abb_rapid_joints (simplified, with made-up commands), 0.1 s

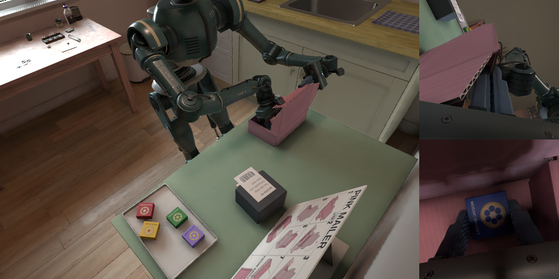R joints 70 13 -89 91 44 -82 80, 512 13 22, 46 0 -89, 2 -100 1, 48. L joints 35 26 -14 74 119 -85 -21, 522 137 173, 0 -100 -1, -58 -1 82, 2. Torso joints 359. Base. Camera 915 -695 783, -53 46 -71, 70 71 -7
T_ROB_R: MoveAbsJ [69.9,12.6,-88.7,90.7,43.6,-82.1,79.8], v10, fine, tool0;
T_ROB_R: g_MoveTo 48.5;
T_ROB_L: MoveAbsJ [35.1,26.4,-14.2,74.2,118.8,-84.8,-20.8], v10, fine, tool0;
T_ROB_L: g_MoveTo 1.6;
Set_torso [359.0];
Set_base [0.0,0.0,0.0];

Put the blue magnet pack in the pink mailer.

T_ROB_R: MoveAbsJ [69.9,12.5,-88.7,90.5,43.7,-82.3,79.7], v20, fine, tool0;
T_ROB_R: g_MoveTo 46.3;
T_ROB_L: MoveAbsJ [35.1,28.3,-16.1,75.8,121.4,-83.0,-11.1], v80, fine, tool0;
T_ROB_L: g_MoveTo 35.6;
Set_torso [358.0];
Set_base [0.0,-0.1,0.0];
